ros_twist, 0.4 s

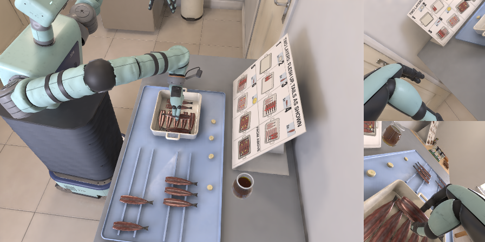R 590 -92 68, 1 -14 -99, 7 -99 14, 12, tips 13 22 104, 13 56 105, 5 36 58. L 434 323 225, 0 0 -100, -100 0 0, 81, tips 13 10 103, 18 -89 104, 3 -90 105. Base. Camera 725 -654 827, -12 58 -81, 98 20 0

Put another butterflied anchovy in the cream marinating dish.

right_twist: {linear: {x: 0.001, y: -0.001, z: -0.015}, angular: {x: 0.00, y: 0.00, z: 0.00}}
right_gripper: {position: 0.000}
right_thumb: {thumb_x: 0.000, thumb_y: 0.000, thumb_z: 0.000}
right_index: {index_x: 0.000, index_y: 0.000, index_z: 0.000}
right_middle: {middle_x: 0.000, middle_y: 0.000, middle_z: 0.000}
left_twist: {linear: {x: 0.000, y: 0.000, z: 0.000}, angular: {x: 0.00, y: 0.00, z: 0.00}}
left_gripper: {position: 0.081}
left_thumb: {thumb_x: 0.000, thumb_y: 0.000, thumb_z: 0.000}
left_index: {index_x: 0.000, index_y: 0.000, index_z: 0.000}
left_middle: {middle_x: 0.000, middle_y: 0.000, middle_z: 0.000}
cmd_vel: {linear: {x: 0.000, y: 0.000}, angular: {z: 0.000}}
